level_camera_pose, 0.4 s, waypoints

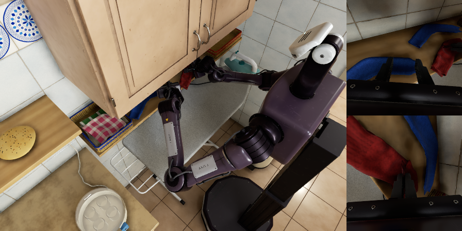R 81 977 1027, -34 72 60, -35 -69 63, 3. L -60 911 848, -26 50 83, 96 0 29, 44. Base. Camera 2140, -1 81 58, 100 2 0
R520744507466572560465431563003 L485728462474550583596500529044 B500500500

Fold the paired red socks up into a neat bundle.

R520744507467574558464433565000
